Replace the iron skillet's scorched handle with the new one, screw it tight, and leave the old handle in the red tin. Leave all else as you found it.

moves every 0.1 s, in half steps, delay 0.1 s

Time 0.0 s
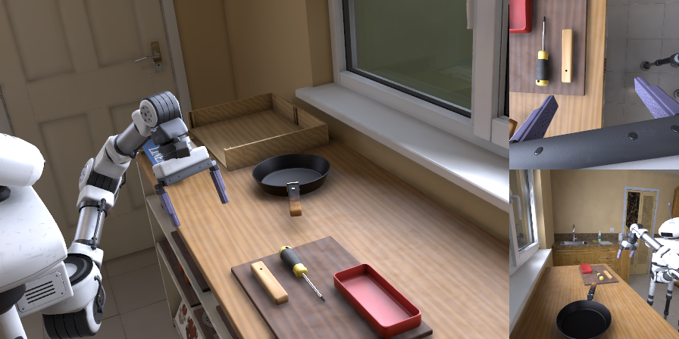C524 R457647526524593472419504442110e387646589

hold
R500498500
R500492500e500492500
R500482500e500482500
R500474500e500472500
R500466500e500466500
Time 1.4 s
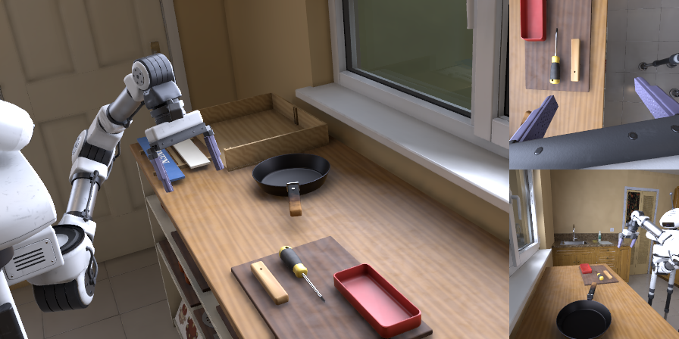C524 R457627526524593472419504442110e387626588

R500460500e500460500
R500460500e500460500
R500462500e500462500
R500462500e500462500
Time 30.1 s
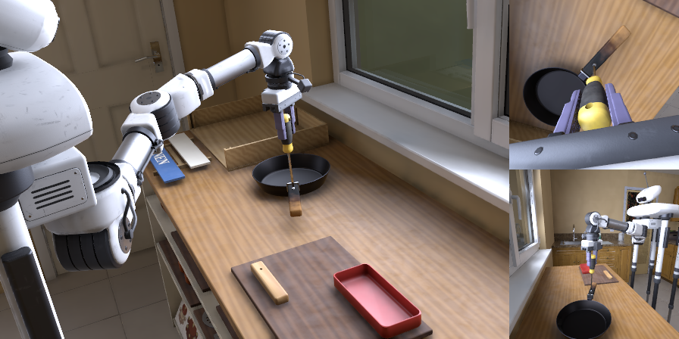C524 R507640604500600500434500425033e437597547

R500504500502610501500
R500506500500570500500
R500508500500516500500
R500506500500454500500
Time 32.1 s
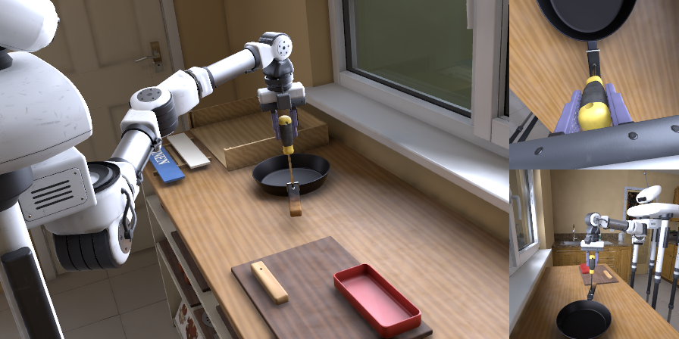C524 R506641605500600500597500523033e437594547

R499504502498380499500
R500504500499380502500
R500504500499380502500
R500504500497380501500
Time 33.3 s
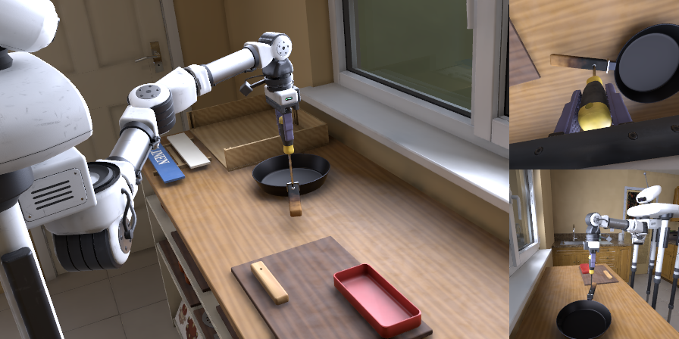C524 R506641604500600500468500595033e437593546

R500492500502550501500
R500496500502594501500
R499498502502614501500
R499500502503618499500
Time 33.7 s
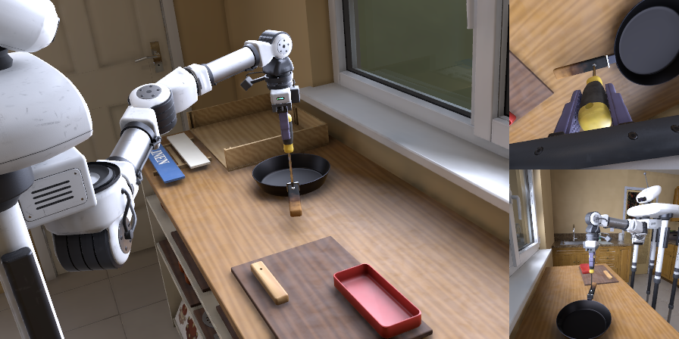C524 R506640604500600500505500600033e437593546

R500500500503618499500
R500500500502618501500
R502498501502618501500
R502500501503620499500
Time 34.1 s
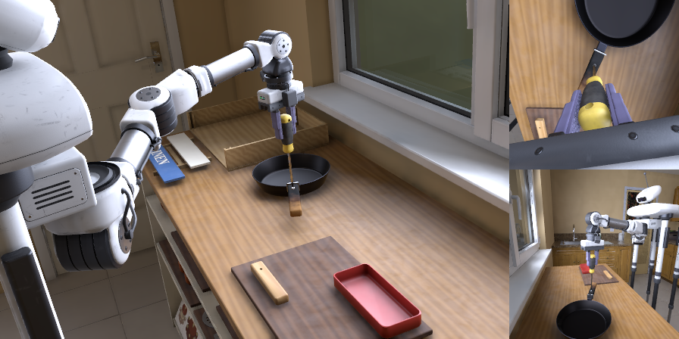C524 R506640605500600500587500550033e437594547

R499500502503620499500
R499498502502618501500
R502500501502618501500
R503500499502618501500
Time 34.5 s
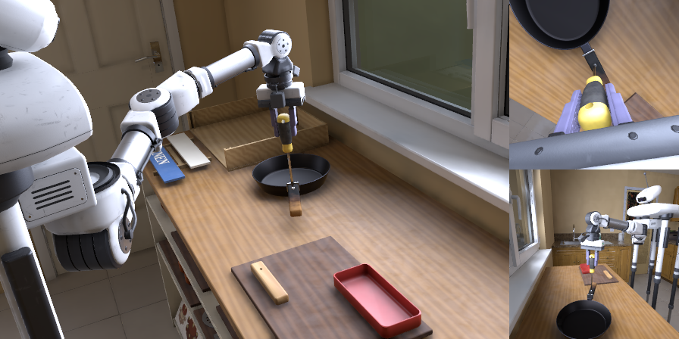C524 R506639605500600501596500473033e437595547

R501500498502618501500
R501498498503618499500
R498500499503618499500
R498500499502620501500
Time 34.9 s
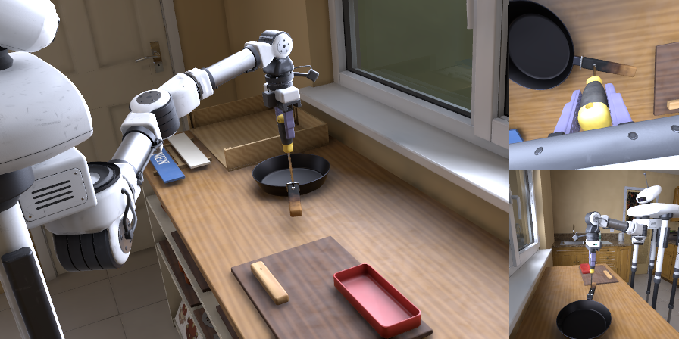C524 R507640605500600501529501404033e437596547

R500500500502620501500
R501498498502618501500
R500500500502618501500
R500500500502618501500
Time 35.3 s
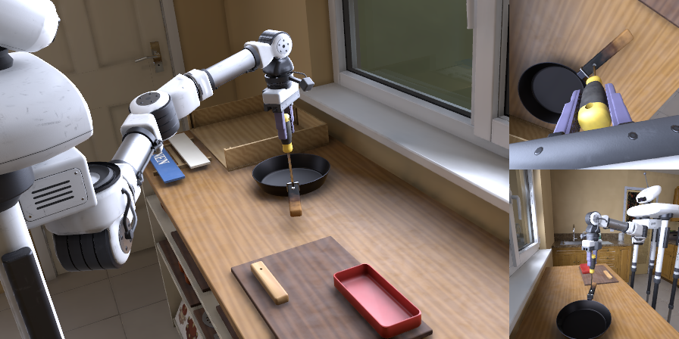C524 R507640605500600501453501412033e437597547

R500502500502618501500
R499502497502610501500
R498506499500570500500
R500508500500516500500
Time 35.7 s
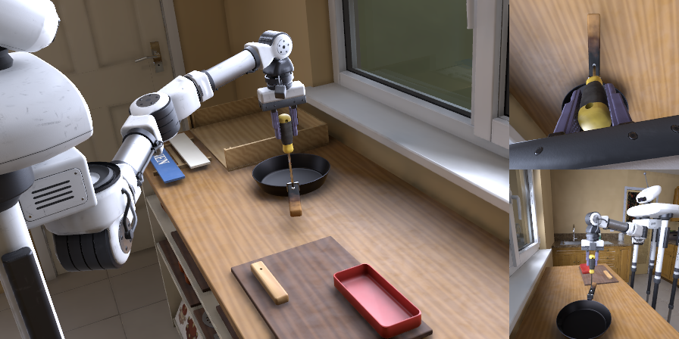C524 R507640604500600500402500480033e437598548

R500506500500454500500
R502506501497406501500
R501504503497384501500
R502504501497380501500
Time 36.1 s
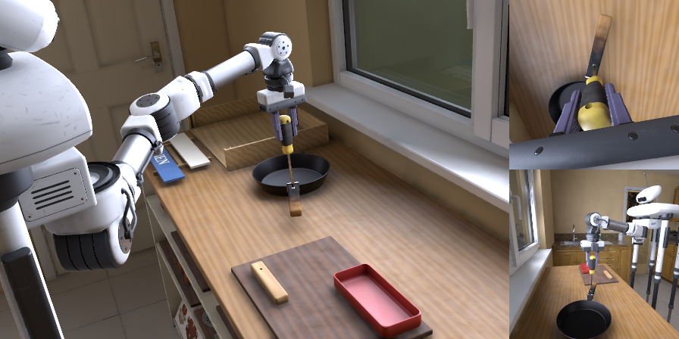C524 R507641605500600500416500446033e437598548

R500504500498380499500
R500504500498380499500
R501504503498380499500
R501504503497380501500
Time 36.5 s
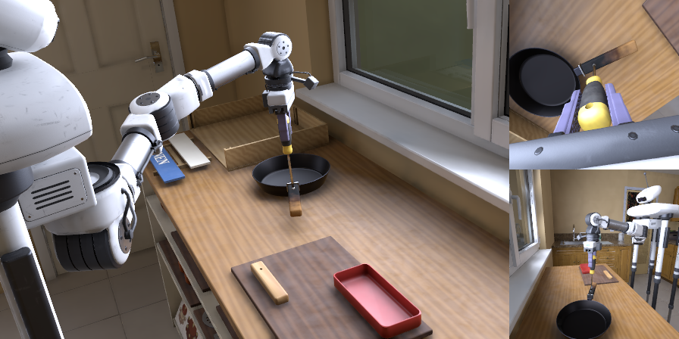C524 R506641605500600500489500401033e437597548

R502504501499380502500
R500504500500380500500
R499504502498380499500
R499504502498380499500
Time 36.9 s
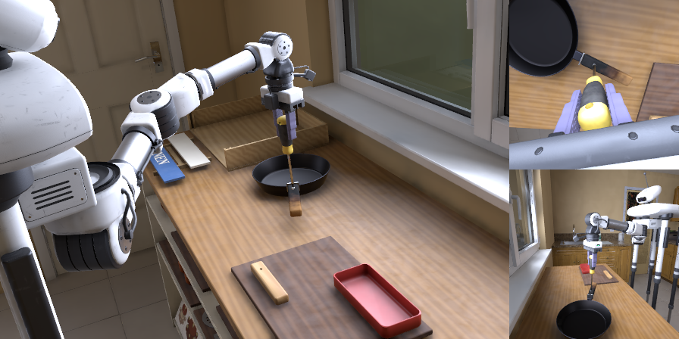C524 R507641605500600500571500430033e437596547

R500504500500380500500
R500504500500380500500
R499504502498378499500
R499504502497378501500
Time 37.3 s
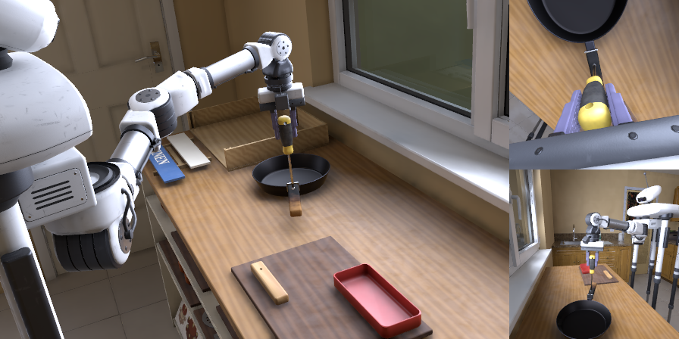C524 R506641605500600500600500500033e437595547

R500504500497380501500
R500504500499380502500
R500504500499380502500
R500504500497380501500
